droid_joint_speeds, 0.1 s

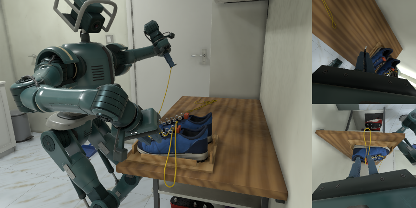R joints 78 59 -71 53 -52 92 70, 540 -388 170, 10 73 -67, -94 -14 -30, 21. L joints 102 59 -64 134 -90 104 113, 378 213 302, 50 1 -87, 56 -77 31, 4. Torso joints 309. Base. Camera 795 -931 435, -39 88 -27, 92 40 -3

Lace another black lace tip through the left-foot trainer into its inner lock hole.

[-0.04, 0.23, -0.04, 0.44, -0.09, -0.17, 0.16, 0.85, 0.66, -0.35, -0.06, -0.14, 0.18, -0.12, -0.44, 1.00, 0.004, 0.000, 0.000, 0.00]
